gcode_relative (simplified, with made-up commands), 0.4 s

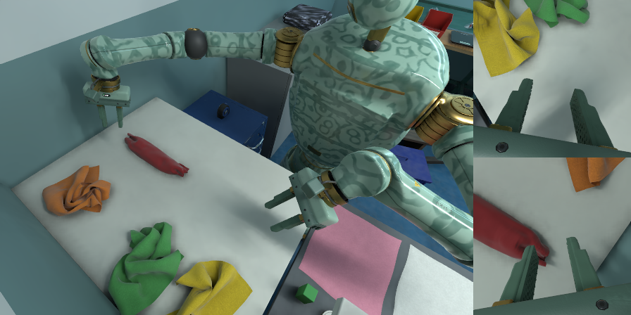R 672 -481 915, 29 1 -96, 81 -53 24, 33. L 558 81 952, 56 -40 -73, -59 -81 0, 43. Base. Camera 761 140 1405, -45 -41 -79, -71 71 4

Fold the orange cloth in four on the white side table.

T1 G91 G1 X10.2 Y8.3 Z1.0 A3.5 B-3.5 C-15.0 S35.9
T2 G91 G1 X-11.4 Y-8.7 Z9.6 A-3.6 B-4.5 C-12.0 S43.2
